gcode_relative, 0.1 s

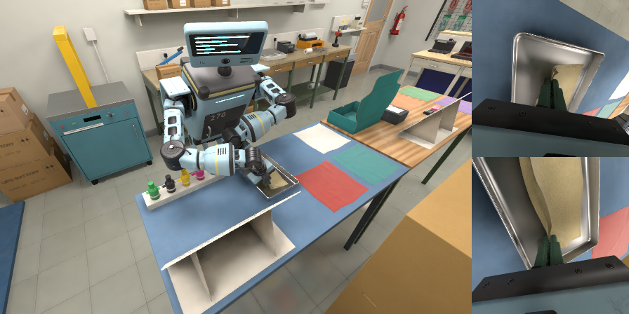R 545 -41 35, 0 45 -89, 1 89 45, 3. L 374 -34 36, 0 45 -89, -1 89 45, 3. Base. Camera 1044 -527 740, -66 42 -63, 54 84 -1

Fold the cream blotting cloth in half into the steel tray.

T1 G91 G1 X-0.2 Y-2.8 Z-3.1 A0.2 B-0.1 C0.0 S3.4
T2 G91 G1 X0.2 Y-2.9 Z-3.0 A0.4 B-0.1 C0.1 S3.6
